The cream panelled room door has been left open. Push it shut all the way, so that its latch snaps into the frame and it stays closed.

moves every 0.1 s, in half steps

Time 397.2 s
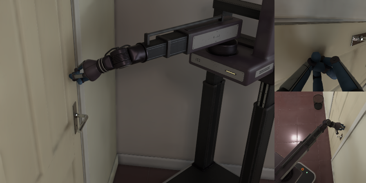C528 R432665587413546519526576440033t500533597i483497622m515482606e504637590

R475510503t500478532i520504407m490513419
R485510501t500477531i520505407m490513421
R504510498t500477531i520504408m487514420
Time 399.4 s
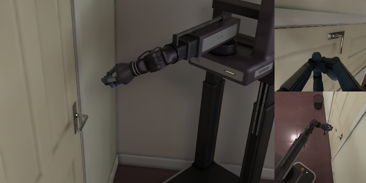C528 R466666582414547520527575440034t500533596i482499622m516483607e535637588

Rt500395547i555525535m447531550
Rt500400539i582544520m425552536
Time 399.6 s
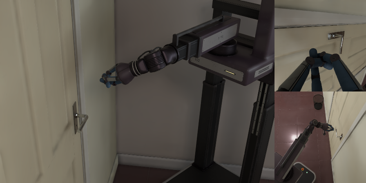C528 R466666582414547520527575440010t500514629i502497644m499478638e535637588

Rt500418515i568542505m439548515
Rt500464494i542525492m463530497
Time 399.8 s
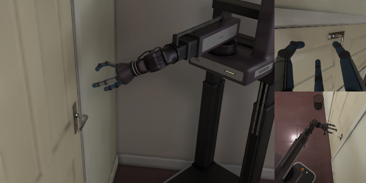C528 R466666582414547520527575440081t500444647i543524656m461513657e535637588

Rt500484497i518511493m479518493
Rt500490499m488513495
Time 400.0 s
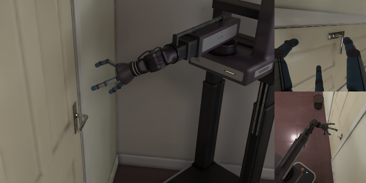C528 R466666582414547520527575440132t500425644i568539649m438530653e535637588

Rt500496501m492508496
Rt500498501m496504497
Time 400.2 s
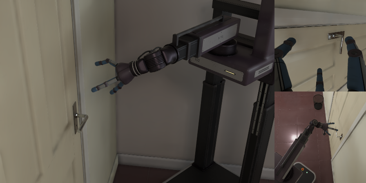C528 R466666582414547520527575440142t500421644i571541648m432537650e535637588

Rt500499501m498503498
Rt500499501
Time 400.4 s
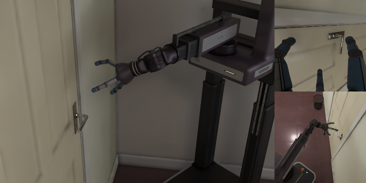C528 R466666582414547520527575440142t500420645i571541648m431538649e535637588

Rt500499501m499502499
Rt500499501m499501499
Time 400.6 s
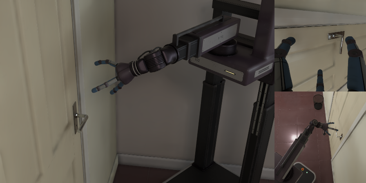C528 R466666582414547520527575440142t500420645i571541648m430540648e535637588

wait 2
Rt500499501i500500499m499501499
hold
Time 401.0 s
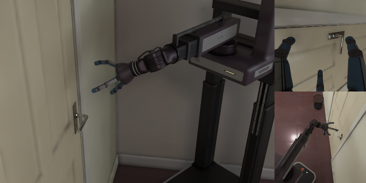C528 R466666582414547520527575440142t500419646i571541648m429540647e535637588

hold
hold
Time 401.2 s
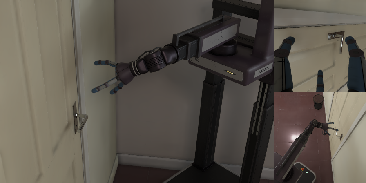C528 R466666582414547520527575440142t500418646i571541648m429540647e535637588

done
